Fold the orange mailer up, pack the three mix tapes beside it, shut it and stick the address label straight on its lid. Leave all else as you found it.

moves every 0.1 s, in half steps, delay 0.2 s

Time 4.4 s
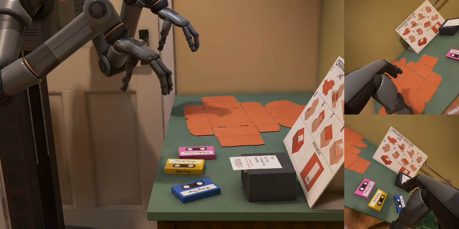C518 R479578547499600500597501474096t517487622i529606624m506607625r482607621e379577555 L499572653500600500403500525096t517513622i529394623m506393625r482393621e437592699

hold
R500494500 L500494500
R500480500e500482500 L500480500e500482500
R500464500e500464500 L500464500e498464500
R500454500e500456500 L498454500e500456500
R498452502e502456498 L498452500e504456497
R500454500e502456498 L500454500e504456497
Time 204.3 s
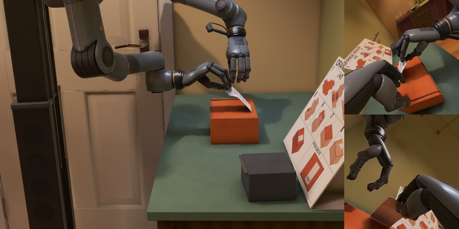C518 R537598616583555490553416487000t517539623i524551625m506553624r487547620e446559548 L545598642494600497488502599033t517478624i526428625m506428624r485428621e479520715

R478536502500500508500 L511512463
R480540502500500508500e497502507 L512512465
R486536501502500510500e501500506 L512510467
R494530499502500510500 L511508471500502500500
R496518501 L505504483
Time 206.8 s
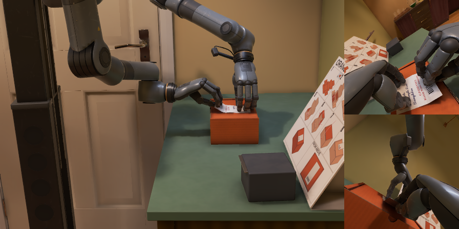C518 R530611617578562490561422487000t517538623i524550625m506553624r487549621e444559551 L547613614494600498490501599034t517479624i526428625m506429624r485428621e488529691

R504498499t500499500i500501500m500501500r500501500 Lt500499500
R504496499t500499500m500502500r500502500
R504496499t500498500i500502500m500503500r500503500 Lt500499500m500497502
R504496499t500498500i500503500m500503500r500503500
R502496500500500502500t500494500i501508500m500506500r499507500
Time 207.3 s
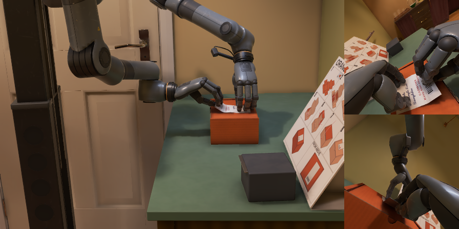C518 R530610617578562490561422486000t517537623i524551625m506554624r487550621e444559550 L547613614495600498490502599033t517478623i526428625m506429624r485428621e488530691

R496494499501500504500t500487500i501514501m500511500r499513500
R486490501499500506500t501483500i501514500m500512500r498517500 Lm500496502
R472486503500500508500t500484500i501511500r499512500
R460480504500500512500t500488499 Lm500495502
R446472504502500520500i500502500m500502501 Lt500500501
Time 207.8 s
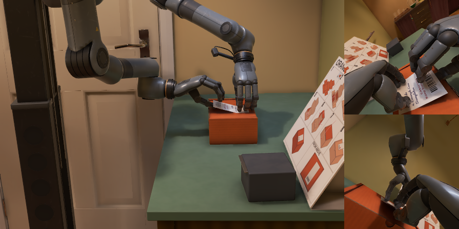C518 R529609617575565490564424486027t517523623i525566625m506567624r486566621e443559549 L547613614495600497490502599032t517478623i526428625m506430624r485428621e488530691

R444464497503498524500e462492463 Lm500495502
R471464455500490520500t500499500e474480421 Lm500495502
R499468413499482516500t500502501e488460384
R513472387498476511500t500504501
R516478383499474506500t500504501
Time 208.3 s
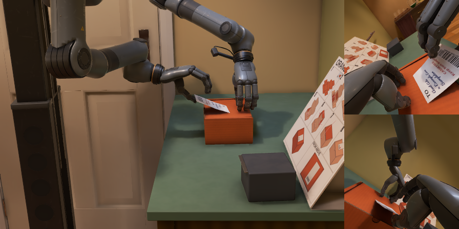C518 R517602614564576493575435488039t517514622i526570625m506570625r485569621e434557538 L547613615495600497490502599033t517478624i526428625m506428625r485428621e488530691

R517480387499476504500t500504501 L498508500t500500499
R516482403499480504500t500504500
R512486426497484505500t500504500
R509492451498490502500
R505496475t499502500
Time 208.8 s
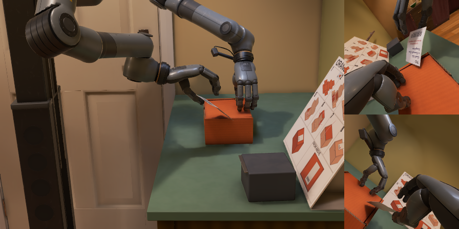C518 R520595584559581506581441506034t517519624i526569625m506570625r485569621e435536505 L547613614495600498490502599033t517478624i526428625m506429625r485428621e488530691

hold
R502502500498500500500 Lm500494502
hold
hold
hold
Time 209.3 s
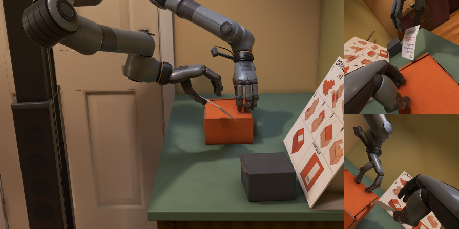C518 R521594578557582507581442511031t516522624i526569625m506570625r485569621e436529499 L547613614495600497490502599033t517478623i526428625m506429625r485428621e488530691

hold
R504502499t501500500
hold
hold
Rt500499500
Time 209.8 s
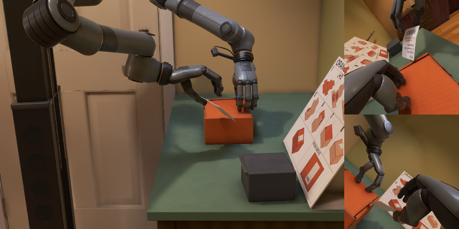C518 R521594578557582507581442511031t516522624i526569625m506570625r485569621e436529499 L547613614495600497490502599033t517478623i526428625m506429625r485428621e488530691

hold
hold
L496494501m500494502
L490482502
L468476502m500499500
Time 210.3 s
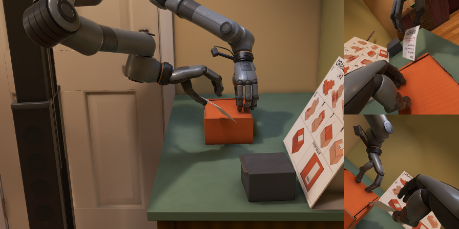C518 R522594578557582507581442511032t517522624i526569625m506570625r485569621e436529499 L547613614495600497490502599033t517478623i526428625m506429625r485428621e488530691

L446480504m500504499
Rt500499500 L440498506m500505498
Rt500499500 L450514504e481504526
Rt500499500 L470526502
Rt500499499 L490528502
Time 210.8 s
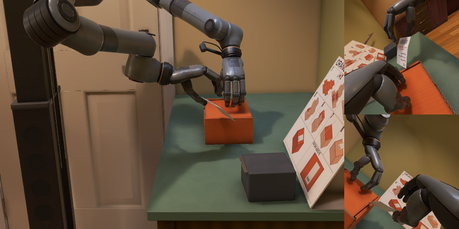C518 R522594578557582507581442511032t517521624i526569625m506570625r485569621e436529499 L538609615495600498490501599034t517478623i526428625m506427625r485428621e484529700

Rt500500499 L498518498
L500506500
hold
hold
Lm500498502
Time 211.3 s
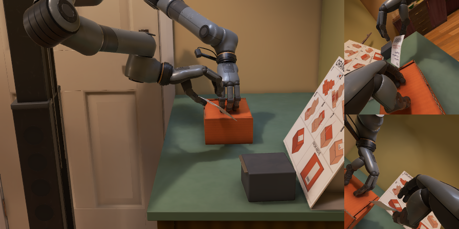C518 R522594578557582507581442511033t517521623i526569625m506570625r485569621e436529499 L533614615495600498490502599033t517478623i526428625m506429624r485428621e482531701

R502500500t500500501 L500498502t499500501
Rt500501501 L500484502
L502462508
L504434522
L506424544t501500500m500501499
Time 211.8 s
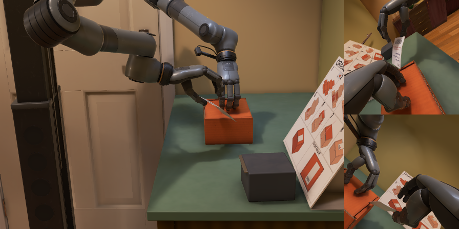C518 R522594578557582507581442511032t517521623i526569625m506570625r485569621e436529499 L533612616494600498490502599034t516478624i526428625m506428625r485428621e482530702

L512426571
L517436586
L517444588
L515452575e484460542
L510466553e489468529
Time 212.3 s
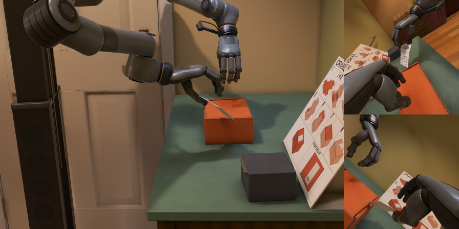C518 R522594578557582507581442511032t517522624i526569625m506570625r485569621e436529499 L536594630495600498490501599033t517478624i526428625m506428625r485428621e480520715

L508478531
L503492514
hold
hold
R505496515500506500500t499499500 L500500500
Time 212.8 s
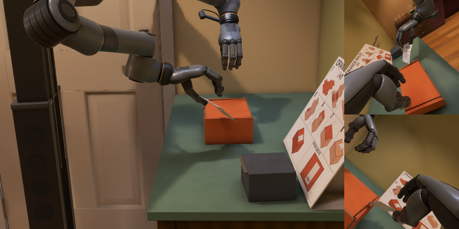C518 R522594578557582507581442511032t517522624i526569625m506570625r485569621e436529499 L539586643494600498490501599033t517478624i526428625m506429625r485428621e477514722

R510490533498512500500
R516484550496518501500
R519482564494524499500
R522484571494528499500
R523488575494528501500
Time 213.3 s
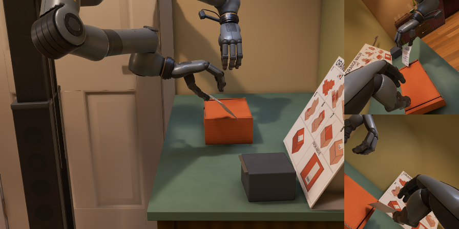C518 R524593584558582501582442505032t516521624i526569625m506570625r485569621e437536505 L539586643494600498490501599033t517478624i526428625m506429625r485428621e477514722

R525494575492528502500
R523502575492528500500t501500500
R523508575494528499500
R522512571494526499500
R517510558496522499500
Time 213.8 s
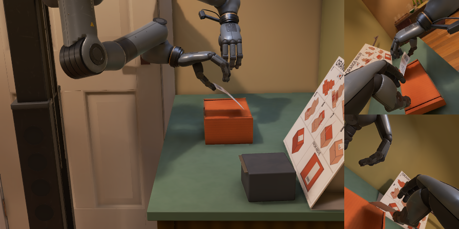C518 R531591605555581479580442485032t517521624i526569625m506570625r485569621e443555534 L539586643494600498490501599033t517478624i526428625m506429625r485428621e477514722

R512506540498516500500
R506504521
hold
hold
hold
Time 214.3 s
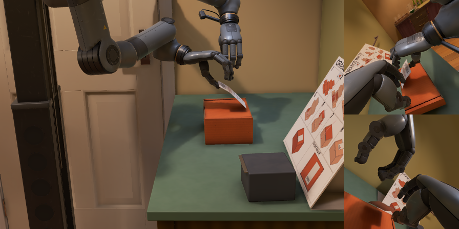C518 R535593616550580468577441475032t517521624i526569625m506570625r485569621e449559556 L539586643494600498490501599033t517478624i526428625m506429625r485428621e477514722

hold
hold
hold
R498498500
hold
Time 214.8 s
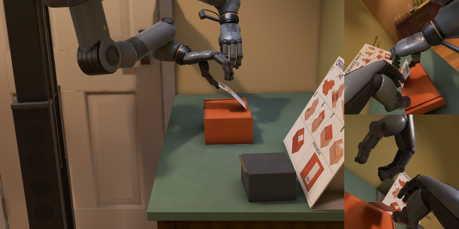C518 R535593616551580468577442475032t517521624i526569625m506570625r485569621e449559556 L539586643494600498490501599033t517478624i526428625m506429625r485428621e477514722

Rt499500500
hold
hold
R500508500 L503510493
R498516500 L507522484498498500500
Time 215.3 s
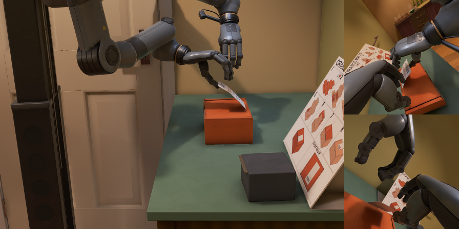C518 R534593616551580468577442475032t516521624i526569625m506570625r485569621e449559556 L539586643494600498490501599033t517478624i526428625m506429625r485428621e477514722

R492524502499502496500e505500503 L510528478
R486530501498502490500t501500500 L511532475
R480536502499500484500 L511532475500498498500
R474540501500500480500 L510532476498498498500
R476538501500500478500 L508532476498498500500
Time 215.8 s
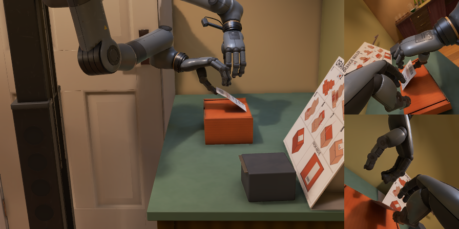C518 R532598616554577467574437475032t517521624i526569625m506570625r485569621e449559557 L541593638494600497489502599033t517478624i526428625m506429625r485428621e479517718

R482534501500500480500 L510532476498498500500
R492522502500500488500 L510530480
Rt500501500 L509526482500498498500
L506514489
hold
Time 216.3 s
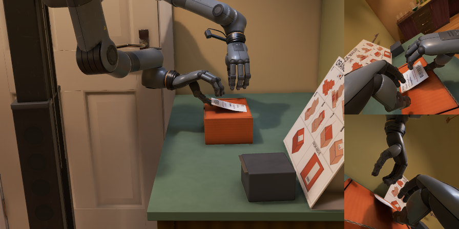C518 R528606617566567467563426475032t517521624i526569625m506570625r485569621e447559560 L544601632494600495487504599033t517478624i526428625m506429625r485428621e482523711

hold
hold
Rt499500500
L500500500
Rt500499500
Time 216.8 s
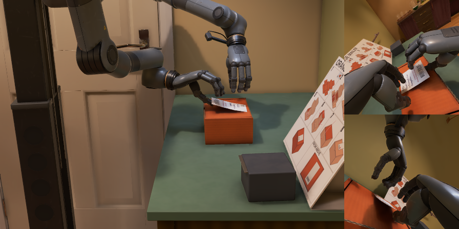C518 R528606617566568467563426475031t517522624i526569625m506570625r485569621e447559560 L544602631495600495487504599033t517478624i526428625m506429625r485428621e482524709

hold
hold
L497502482
L493508465
L491514443
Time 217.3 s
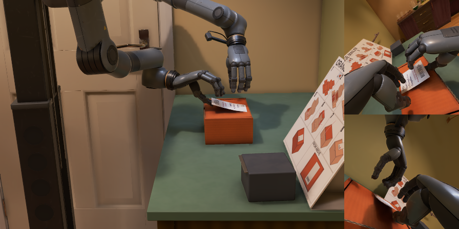C518 R528606617566568467563426475032t517521624i526569625m506570625r485569621e447559560 L544602631495600495487504599033t517478624i526428625m506429625r485428621e482524709

L488522429
L489532445e513514463
L495538473
L498534492
L498526498
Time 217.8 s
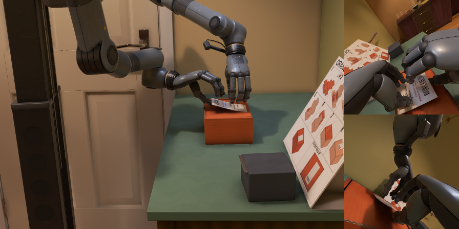C518 R528606616566568467563426475032t517521624i526569625m506570625r485569621e447559560 L542608616495600496487504599033t517478624i526428625m506428625r485428621e485528701

L498520500
L498518500
Lt499500500
Rt498502499 Lt498500499
L498514502
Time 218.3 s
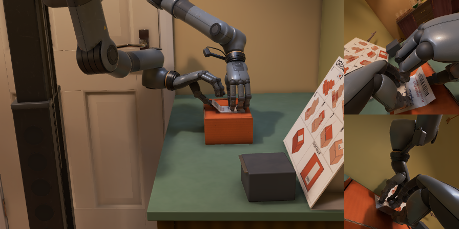C518 R528607617566567467563426475034t518520624i526569625m506570625r485569621e448559560 L542613615495600495486504599033t518478624i526428625m506429624r485428621e485530697

Rt498503499
Rt498503499 Lt497499500
R494498501 Lm500499501
R490500502
R486500501t498503500
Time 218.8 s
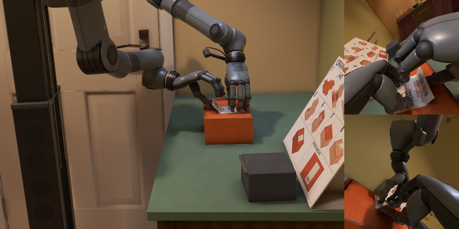C518 R528607616566567467563426475033t517520624i526569625m506570625r485569621e448559560 L541613615495600496486504599034t518479623i526428625m506429624r485428621e485530697

R484500501
R484500503t498504500 Lt496498501
R484500503t497503499 Lm500498501
hold
Rt500500499
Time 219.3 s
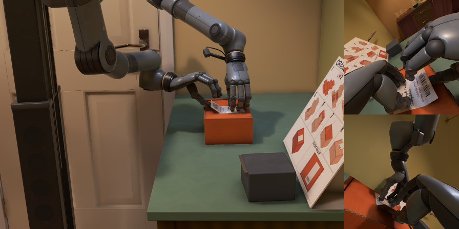C518 R526608617566567467563426475031t518522624i526569625m506570625r485569621e446560560 L541613615495600496486504599033t518479624i526428625m506429624r485428621e485530697

Rt501500500
hold
R504502499 Lt498500499
hold
R504502497
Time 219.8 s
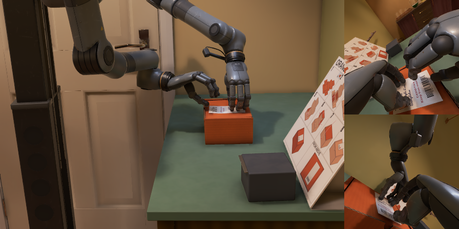C518 R524607617566567467563426475030t516523623i526569625m506570625r485569621e445560560 L541613615495600496486503599033t516478624i526428625m506428625r485428621e485530697

hold
R506502499t501500500 Lt499499500
hold
hold
hold
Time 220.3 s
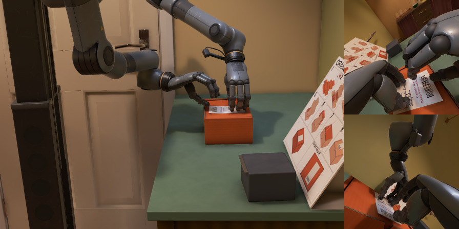C518 R525607617566567467563426475030t516523623i526569625m506570625r485569621e445560559 L541613615495600496486504599034t516479623i526428625m506428625r485428621e485530697

R491490496 L505498503
R478478490 L513486502
R466466474500494500500e479498445 L531488500t501500500m500501500
R461460455502490502500e476492417 L538500497
R468468431502484502500e475482395 L528510497
R480480416502478502500e481468379 L509516496
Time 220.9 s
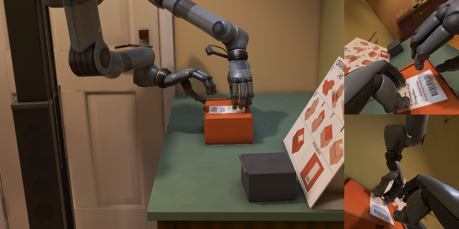C518 R520603614566568468564427476030t517523623i526569625m506570625r485569621e442560553 L545612616495600495486504599033t515478623i526428625m506427625r485428621e486529696

R487488411502476502500e486454376 L500514500
R491488412505476503500e491442380 L498508502
R493490414505476503500e494430387 L496496503
R494490418502476502500 L490484502
R493492434502482502500 L466482503
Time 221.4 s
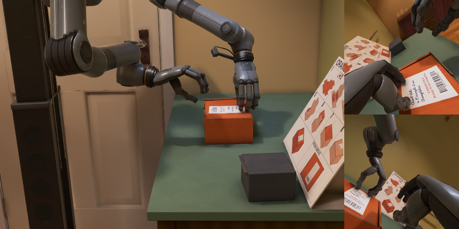C518 R514597593569570484569429487030t517523623i526569625m506570625r485569621e437549521 L548613615495600496487504599034t516479623i526428625m506428625r485428621e488529692

R494494456502488502500 L438492504
R496496478500494500500 L434504505
L446514504
L472522501
L494524499
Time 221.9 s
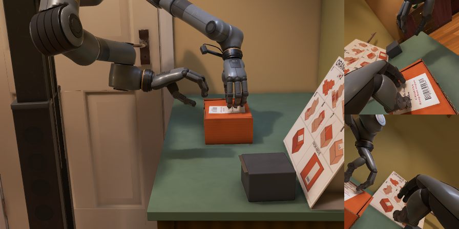C518 R513595578569572497572430496030t517523623i526569625m506570625r485569621e437534504 L537611616495600496487504599033t517478623i526428625m506428625r485428621e483530701

L500516498
L498510500
L496496501m500499500
L490482502
L472486501e490492524
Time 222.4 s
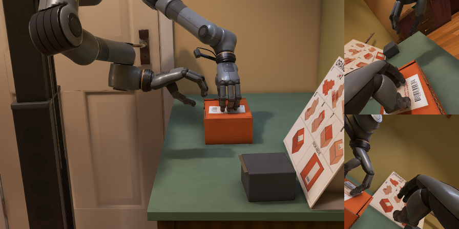C518 R512595578570572496572430496030t517523623i526569625m506570625r485569621e437535504 L534613616495600496486504599034t517479623i526428625m506429625r485428621e481531702

R498498500 L454502503
L464518501
L486524501
L500518500
hold
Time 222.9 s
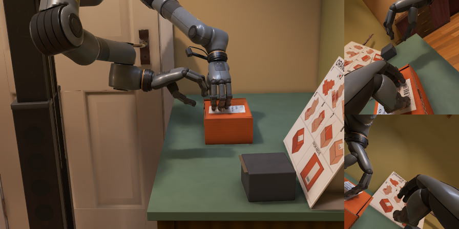C518 R513595578570572496572430496030t517523623i526569625m506570625r485569621e437535504 L527612616495600495486504599033t517478623i526428625m506428625r485428621e478531707

L500512502
Lt500499501
L500510502t500503501i500497500m500496501r500496500
L500496502t500509501i501491500m500489501r499491500
L501476504t500512500m500489500
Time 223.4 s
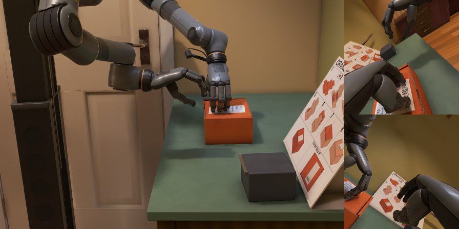C518 R512595578570572496572430496030t517523623i526569625m506570625r485569621e437535504 L526613616495600496487504599034t517479624i526428625m506428624r485428621e478531706

L505442517t500508500
L507420535t500502500m500499500
L514422562t500499500m500501500r500499500
L520432584
L521440588
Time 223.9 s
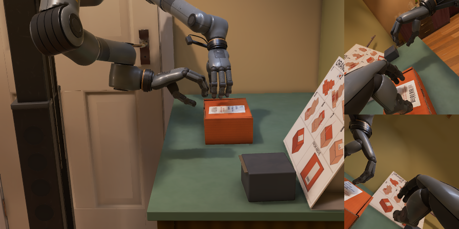C518 R513595578570572496572430496030t517523623i526569625m506570625r485569621e437535504 L528601622495600495487504599054t517489624i527420625m506418625r484419621e478526712

L520448580
L516460562
L510474541
L506488519
hold
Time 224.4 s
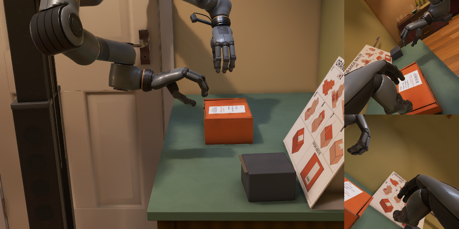C518 R513595578570572496572430496030t517523623i526569625m506570625r485569621e437535504 L533587642495600495487504599052t517488624i527420625m506418625r484419621e473514725

hold
hold
hold
hold
hold
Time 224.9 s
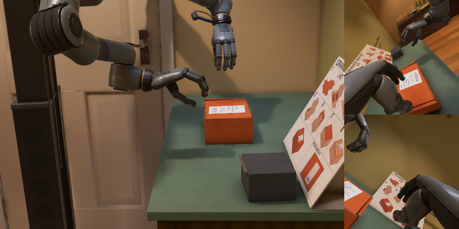C518 R513595578570572496572430496030t517523623i526569625m506570625r485569621e437535504 L533586643495600496487504599052t517488624i527420625m506418625r484419621e472513726

hold
hold
hold
hold
hold
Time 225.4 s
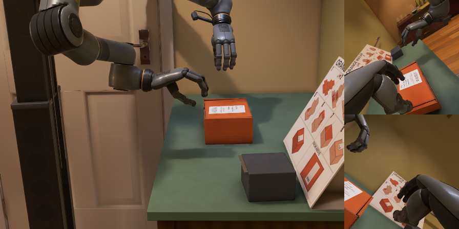C518 R513595578570572496572430496030t517523623i526569625m506570625r485569621e437535504 L533586643495600496487504599052t517488624i527420625m506418625r484419621e472513726

done
